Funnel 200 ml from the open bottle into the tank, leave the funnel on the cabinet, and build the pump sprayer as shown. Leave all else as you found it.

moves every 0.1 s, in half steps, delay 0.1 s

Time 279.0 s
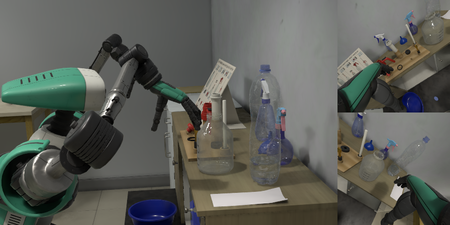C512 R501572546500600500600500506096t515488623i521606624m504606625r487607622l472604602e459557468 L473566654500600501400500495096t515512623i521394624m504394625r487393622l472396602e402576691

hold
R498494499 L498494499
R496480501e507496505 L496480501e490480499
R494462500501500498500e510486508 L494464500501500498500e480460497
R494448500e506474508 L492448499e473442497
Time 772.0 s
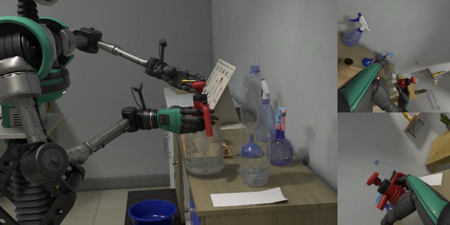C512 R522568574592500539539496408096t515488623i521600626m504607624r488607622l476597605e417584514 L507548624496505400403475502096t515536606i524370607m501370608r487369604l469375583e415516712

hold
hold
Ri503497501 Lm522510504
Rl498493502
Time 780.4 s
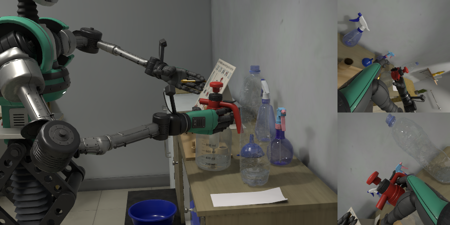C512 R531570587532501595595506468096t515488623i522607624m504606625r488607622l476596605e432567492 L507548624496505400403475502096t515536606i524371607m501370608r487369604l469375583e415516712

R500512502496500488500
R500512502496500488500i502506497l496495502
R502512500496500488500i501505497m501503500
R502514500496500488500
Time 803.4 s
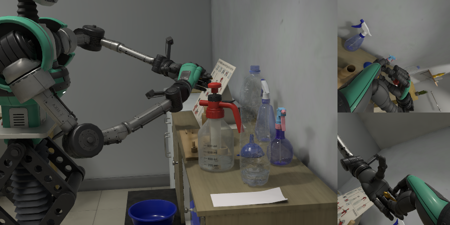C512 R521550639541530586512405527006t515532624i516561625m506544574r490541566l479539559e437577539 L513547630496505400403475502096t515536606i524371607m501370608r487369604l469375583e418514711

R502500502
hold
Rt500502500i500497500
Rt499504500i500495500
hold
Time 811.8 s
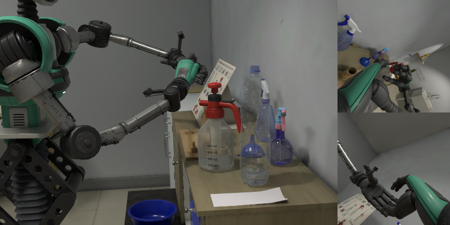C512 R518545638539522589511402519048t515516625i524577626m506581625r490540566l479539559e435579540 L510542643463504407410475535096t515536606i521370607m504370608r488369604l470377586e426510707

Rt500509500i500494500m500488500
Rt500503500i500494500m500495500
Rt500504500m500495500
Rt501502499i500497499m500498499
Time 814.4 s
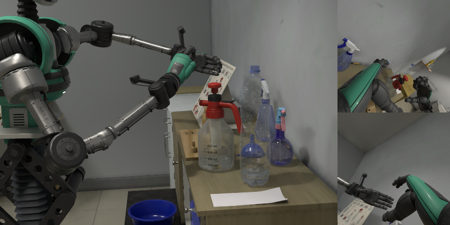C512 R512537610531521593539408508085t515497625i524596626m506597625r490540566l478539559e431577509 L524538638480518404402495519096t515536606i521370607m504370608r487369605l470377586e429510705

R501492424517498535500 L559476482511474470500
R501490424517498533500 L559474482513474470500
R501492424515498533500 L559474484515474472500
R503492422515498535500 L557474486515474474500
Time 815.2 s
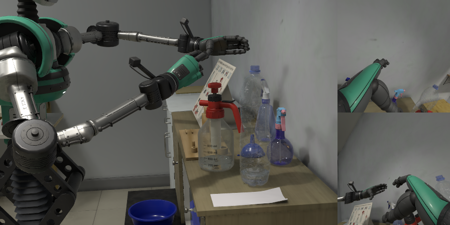C512 R514534578519514597579439493087t515496625i523597626m506598625r490540566l478539559e422563482 L550528633523538411406532489096t515536606i521370607m504370608r487369605l470377586e437510700

R501492424515498535500e467462461 L546480494523472485500
R501494424515498535500e467462463 L544482495524472489500
R503492424515498535500 L540486497526472491500
R501494424515498535500 L536490499528472493500
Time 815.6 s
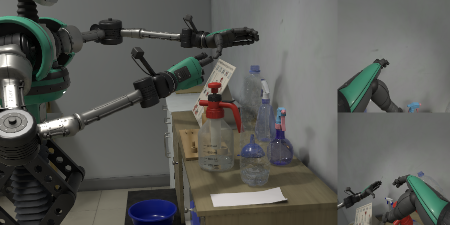C512 R514532564516509598590458490087t515496625i523597626m506598625r490540566l478539559e415555473 L559525632542547422413543478096t515536606i521370607m504370608r487369605l470377586e441507696

R500492426515498533500e469468479 L530492499528472497500e517450467
R500494434515498529500e472482487 L522496501530474503500e515440462
R502494446511498524500e480488491 L516502503532476507500e511434456
R501498470506498514500e490492494 L512506504532476509500e510438454
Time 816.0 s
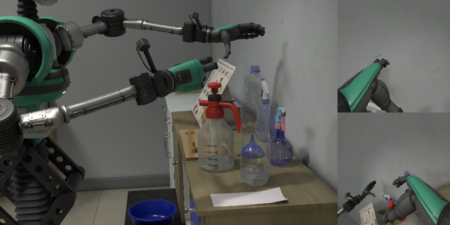C512 R515531547513502599598485488087t515496625i523597626m506598625r490540566l478539559e409548467 L567524633558560445419551471096t515536606i521370607m504370608r487369605l470377586e445497690

R500498490 L506506502532478511500e507450458
L498510502532482515500e507462464
R500498500 L490514502531486519500e505470470
L484514499531490523500e505482478
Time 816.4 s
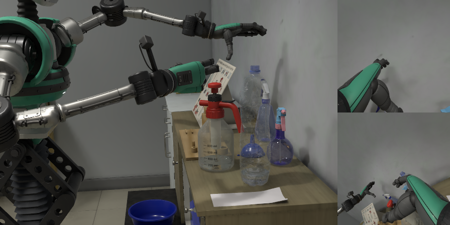C512 R515530543512500599599491488087t515496625i523597626m506598625r490540566l478539559e408547467 L569526635559575469419551470096t515536606i521370607m504370608r487369605l470377586e446487682

L478516497531492525500e507496484
L472516495529494527500e508504488
L468518493529496527500e508506490
L464516493527500529500e506498488
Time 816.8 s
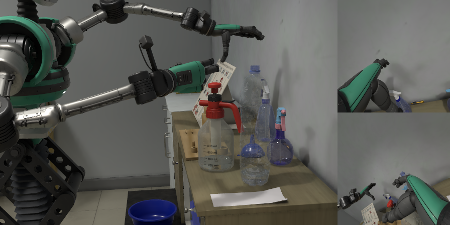C512 R515530543512500599599491488087t515496625i523597626m506598625r490540566l478539559e408547467 L565529636547587487414543473096t515536606i521370607m504370608r487369605l470377586e448485678

L460516493525502529500
L462514495523502527500
L466512495519502525500
L480506497511502516500
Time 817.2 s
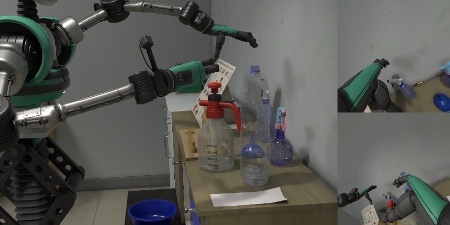C512 R515530543512500599599491488087t515496625i523597626m506598625r490540566l478539559e408546467 L555534635526596506406527480096t515536606i521370607m504370608r487369605l470377586e449484676

hold
hold
L500500500
hold
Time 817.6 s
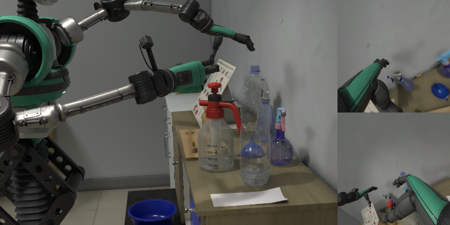C512 R515530543512500599599491488087t515496625i523597626m506598625r490540566l478539559e408546467 L552534634519598510404520482096t515536606i521370607m504370608r487369605l470377586e449484674

R500508500e500520506 L500508500e506524508
R500522500e500546512 L502522500e513558518
R502536500e501568516 L502540500e517588525
R504546502500500502500e501578518 L502548502e519598523
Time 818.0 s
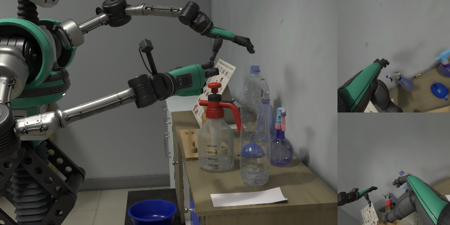C512 R515532543512500599599491488087t515496625i523597626m506598625r490540566l478539559e408551468 L552537634519598510404521482096t515536606i521370607m504370608r487369605l470377586e451489676

R502556502e499584522 L502556502e517602521
R500550500e499576518 L502552500e516590515
R500546500e502570514 L500548500e516582511
R500542500e502564512 L500542498e514578508
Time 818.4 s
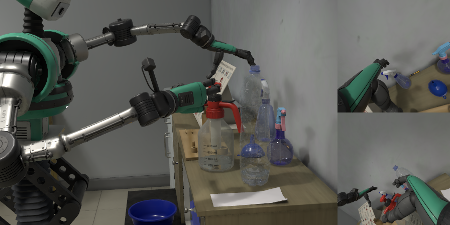C512 R515544543512501599599492488087t515496625i523597626m506598625r490540566l478539559e408567472 L553549634519598510404520482096t515536606i521370607m504370608r487369605l470377586e454509680

R500540500e502558510 L500540500e514572508
R500540500e502556510 L500538500e512568506
R500542500e502560512 L500542500502500502500e514570506
R498540500e502560512 L500542500e514572506
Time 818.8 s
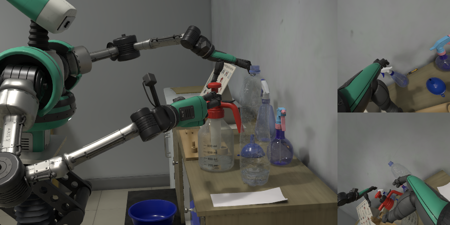C512 R515554543512501599599492488087t515496625i523597626m506598625r490540566l478539559e408580474 L553558634519598510404520482096t515536606i521370607m504370608r487369605l470377586e457524683

R500540500e502560512 L500540500e514574506
R500540500e504560512 L500540500e514574506
R498538502e504562514 L500538500e514576506
R498536502e503564516 L498534500500500498500e514580504
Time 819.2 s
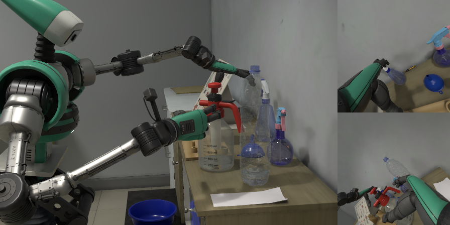C512 R515562543512501599599492488087t515496625i523597626m506598625r490540566l478539559e409592477 L553567634518598511404520482096t515536606i521370607m504370608r487369605l470377586e460539684

R498528500e508562514 L498528500e516580503
R498516500e510552512 L498514500e516572497
R498504500e508532510 L498502500e510548492
R498496500500500498500 Le504518494
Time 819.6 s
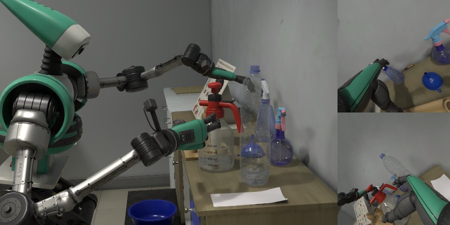C512 R515567543512501599599492488087t515496625i523597626m506598625r490540566l478539559e410604480 L553572634519598510404521482096t515536606i521370607m504370608r487369605l470377586e463555684

hold
R498502500
hold
E502496
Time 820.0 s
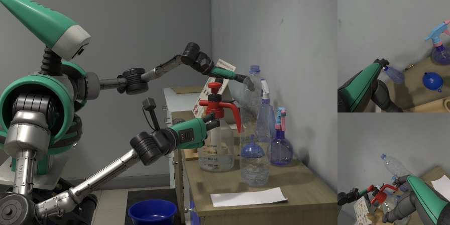C512 R515567543512500599599491488087t515496625i523597626m506598625r490540566l478539559e410606481 L552571634519598511404521482096t515536606i521370607m504370608r487369605l470377586e463558683

E510479
L498500500 E521456
E528441
E526447
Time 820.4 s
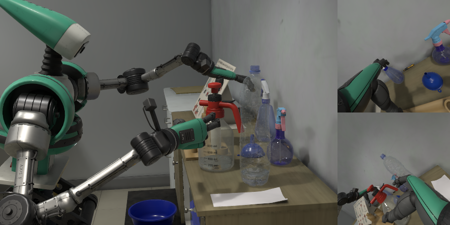C512 R515567543512500599599491488087t515496625i523597626m506598625r490540566l478539559e410606481 L552571634519598511404520482096t515536606i521370607m504370608r487369605l470377586e464558683

hold
hold
hold
hold
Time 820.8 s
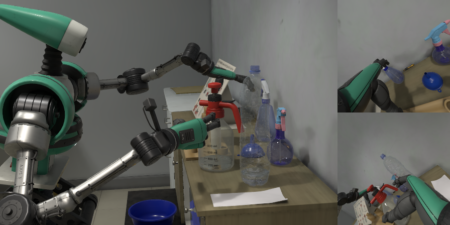C512 R515567543512500599599491488087t515496625i523597626m506598625r490540566l478539559e410606481 L552571634519598511404520482096t515536606i521370607m504370608r487369605l470377586e463558683

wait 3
Lt505498502i501499500m500499500
Lt533477511i502496498m500495500r500499500
Lt559444506i503493496m500488500r499497499l497498498
Lt562412487i504491494m500484498r497490496l494499498
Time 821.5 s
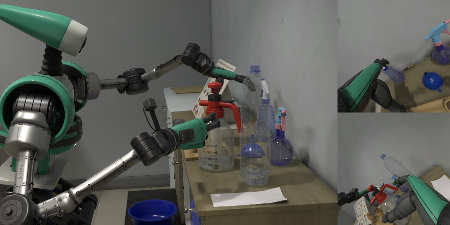C512 R515567543512500599599491488087t515496625i523597626m506598625r490540566l478539559e410606481 L552571634519598511404520482096t533526614i522368606m504367608r487368604l470377586e463558683

Lt530396465i504491492m500482493r496491496l492501501
Lt490409458i503494494m500490495r496491495l493501500
Lt471442473l495499498
Lt476475490i501500500m500501502l498500499
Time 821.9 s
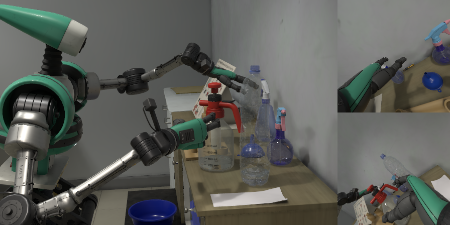C512 R515567543512500599599491488087t515496625i523597626m506598625r490540566l478539559e410606481 L552571634519598511404520482044t577411579i526358598m504347602r483357599l462379588e463558683

Lt488498506i501508508m500523517r500509508
Lt491511515i502515514m501580519r503550523l501521514
Lt485518518i502527520m501608481r506596502l510563511
Lt476520514m501585444r507595455l516582478
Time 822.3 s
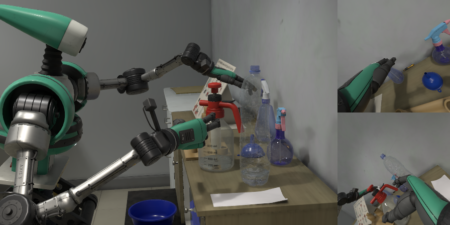C512 R515567543512500599599491488087t515496625i523597626m506598625r490540566l478539559e410606481 L552571634519598511404520482007t555404584i528368607m505398626r484384617l462390597e463558683

Lt481513507m501538446r505559442l513560455
Lt488508503i500507504r502515459l508522455
Lt497503500i500505503m500500493l503501479
Lt499502500m500499495r500499494l501499493
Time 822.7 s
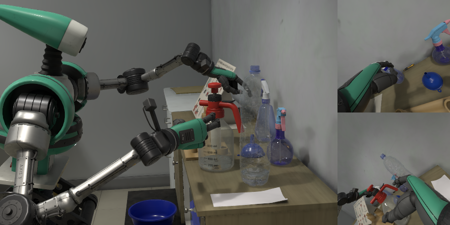C512 R515567543512500599599491488087t515496625i523597626m506598625r490540566l478539559e410606481 L552571634519598511404520482000t533421595i529387620m506461568r490464564l477463559e463558683

L510508500
L527522496r500499496
L544540493
L558550493500502498500
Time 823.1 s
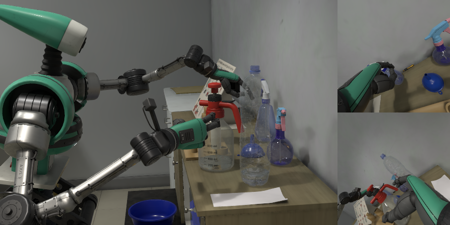C512 R515567543512500599599491488087t515496625i523597626m506598625r490540566l478539559e410606481 L556574634519598511404520482000t533422594i529390622m506460564r490463559l478462555e464558682

L564558492
L566560492
L560556493
L551552496
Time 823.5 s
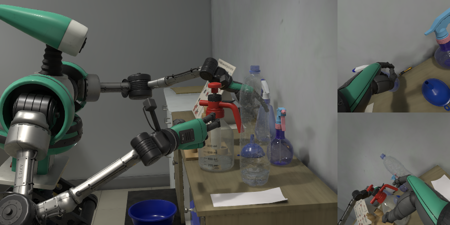C512 R515567543512500599599491488087t515496625i523597626m506598625r490540566l478539559e410606481 L569586633519598511404520483000t533422594i529390622m506460564r490463558l478462555e468562674

L541550498
L535546499
L530544501
L528546500
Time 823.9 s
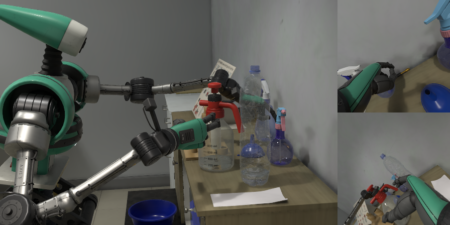C512 R515567543512500599599491488087t515496625i523597626m506598625r490540566l478539559e410606481 L578596632519598511404520483000t533422594i529390622m506460564r490463558l478462555e471565667

L524544500
L518540499
L512536500e502506486
L508536501e502506490
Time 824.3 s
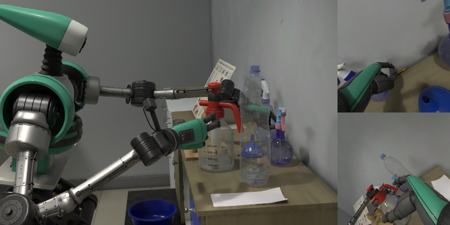C512 R515567543512500599599491488087t515496625i523597626m506598625r490540566l478539559e410606481 L582604633519598511404521483000t533422594i529390622m506460564r490463558l478462555e472567661

L506526501
hold
hold
hold
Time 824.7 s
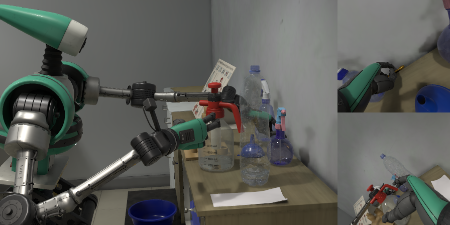C512 R515567543512500599599491488087t515496625i523597626m506598625r490540566l478539559e410606481 L583610633519598511404521483000t533422594i529390622m506460564r490463558l478462555e472568659

hold
L504508503
L508516503
L510520502
L508518501
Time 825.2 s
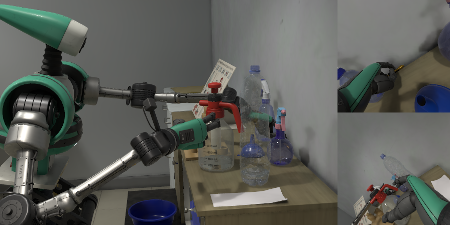C512 R515567543512500599599491488087t515496625i523597626m506598625r490540566l478539559e410606481 L584612633519598511404521483000t533422594i529390622m506460564r490463558l478462555e472569658

L504514501
L502510500
L502508500
L502510500i500499499
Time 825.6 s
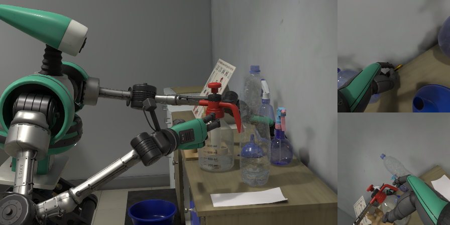C512 R515567543512500599599491488087t515496625i523597626m506598625r490540566l478539559e410606481 L585614633519598511404521483000t533422594i529390622m506460564r490463558l478462555e473570656

hold
hold
hold
L498502502
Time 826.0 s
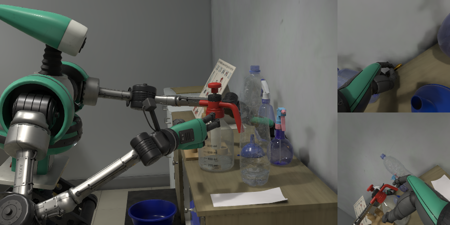C512 R515567543512500599599491488087t515496625i523597626m506598625r490540566l478539559e410606481 L585615633520597511404521483000t533422594i529391621m506460564r490463558l478462555e473570655

L494502501
L492502501
L492502501
L494500499
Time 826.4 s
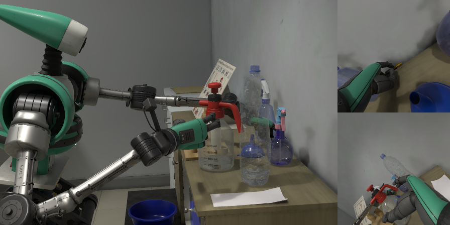C512 R515567543512500599599491488087t515496625i523597626m506598625r490540566l478539559e410606481 L584616633520597511404521483000t533422594i529388620m506460564r490463558l478462555e472571657

L494500499i500502501
L494500499
L492500501i499502501
L492500501
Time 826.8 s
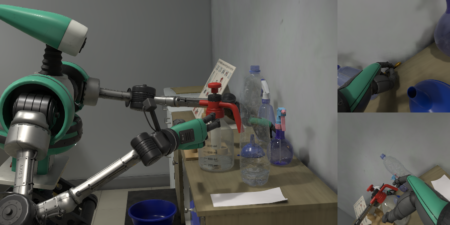C512 R515567543512500599599491488087t515496625i523597626m506598625r490540566l478539559e410606481 L583616633520597511404521483000t533422594i529389621m506460564r490463558l478462555e472571659

L494500501
L494500499
L494500499i501500500
hold
